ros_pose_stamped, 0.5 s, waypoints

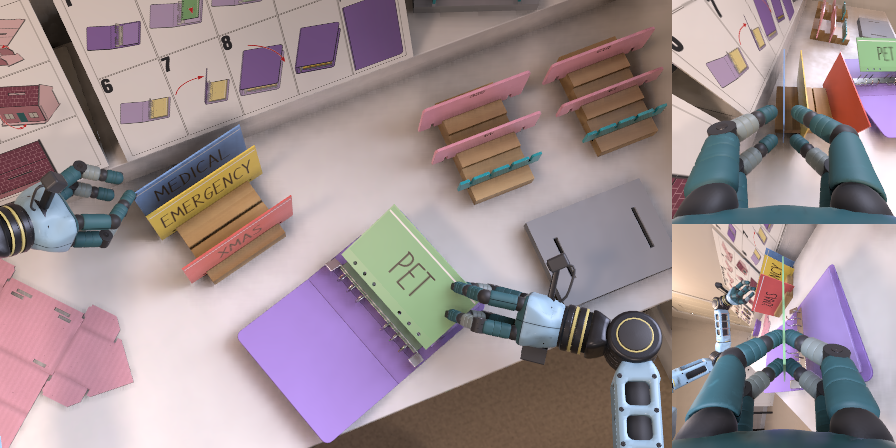R 496 -116 71, 14 97 -21, 31 -25 -92, 0, tips 19 -6 130, 19 6 130, -19 6 130, -19 -5 130. L 555 341 134, 54 -61 -58, -72 -69 4, 13, tips 19 15 131, 19 -15 131, -19 -15 131, -19 15 131. Base. Camera 241 18 1310, 26 3 -96, 14 -99 1
right_pose: {position: {x: 0.4961, y: -0.1162, z: 0.0714}, orientation: {x: -0.774, y: -0.081, z: -0.155, w: 0.609}}
right_gripper: {position: 0.0000}
right_thumb: {thumb_x: 0.0186, thumb_y: -0.0056, thumb_z: 0.1302}
right_index: {index_x: 0.0186, index_y: 0.0060, index_z: 0.1303}
right_middle: {middle_x: -0.0186, middle_y: 0.0061, middle_z: 0.1305}
right_ring: {ring_x: -0.0186, ring_y: -0.0055, ring_z: 0.1302}
left_pose: {position: {x: 0.5550, y: 0.3406, z: 0.1341}, orientation: {x: 0.821, y: -0.342, z: 0.414, w: 0.196}}
left_gripper: {position: 0.0132}
left_thumb: {thumb_x: 0.0186, thumb_y: 0.0149, thumb_z: 0.1312}
left_index: {index_x: 0.0186, index_y: -0.0146, index_z: 0.1309}
left_middle: {middle_x: -0.0186, middle_y: -0.0147, middle_z: 0.1307}
left_ring: {ring_x: -0.0186, ring_y: 0.0146, ring_z: 0.1307}
base: {forward: 0.0000, left: 0.0000, turn_left: 0.000}

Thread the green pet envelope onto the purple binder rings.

right_pose: {position: {x: 0.4983, y: -0.1164, z: 0.0567}, orientation: {x: -0.785, y: -0.080, z: -0.155, w: 0.594}}
right_thumb: {thumb_x: 0.0186, thumb_y: 0.0154, thumb_z: 0.1172}
right_index: {index_x: 0.0186, index_y: -0.0257, index_z: 0.1066}
right_middle: {middle_x: -0.0186, middle_y: -0.0268, middle_z: 0.1055}
right_ring: {ring_x: -0.0186, ring_y: 0.0257, ring_z: 0.1069}
left_pose: {position: {x: 0.5732, y: 0.3197, z: 0.0960}, orientation: {x: 0.821, y: -0.337, z: 0.416, w: 0.198}}
left_gripper: {position: 0.0135}
left_index: {index_x: 0.0186, index_y: -0.0145, index_z: 0.1310}
left_middle: {middle_x: -0.0186, middle_y: -0.0140, middle_z: 0.1307}
left_ring: {ring_x: -0.0186, ring_y: 0.0155, ring_z: 0.1299}
base: {forward: 0.0003, left: 0.0000, turn_left: 0.000}
